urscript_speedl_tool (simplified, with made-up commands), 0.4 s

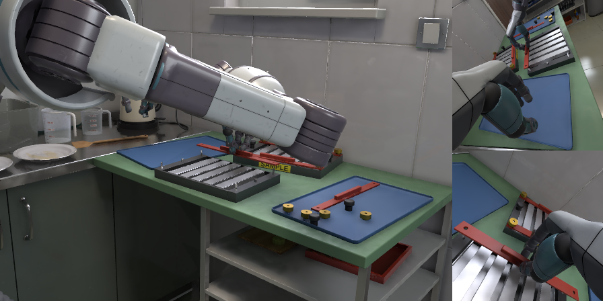R 39 392 1439, 0 100 0, 62 0 78, 7, tips 22 44 153, 30 71 154, 5 71 154. L -304 312 1632, 0 100 0, -94 1 35, 35, tips 21 -30 154, 30 -85 154, 5 -86 154. Base. Camera 477, 1 27 96, 100 -2 0

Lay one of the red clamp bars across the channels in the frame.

right: speedl(in_tool([-0.001, -0.002, 0.006, -0.01, 0.00, -0.01]), a=5)
right: rq_move(255)
right: set_thumb([0.000, 0.000, 0.000])
right: set_index([0.000, 0.000, 0.000])
right: set_middle([0.000, 0.000, 0.000])
left: speedl(in_tool([0.000, 0.000, 0.000, 0.00, 0.00, 0.00]), a=5)
left: rq_move(181)
left: set_thumb([0.000, 0.000, 0.000])
left: set_index([0.000, 0.000, 0.000])
left: set_middle([0.000, 0.000, 0.000])
set_base([0.000, 0.000, 0.000])
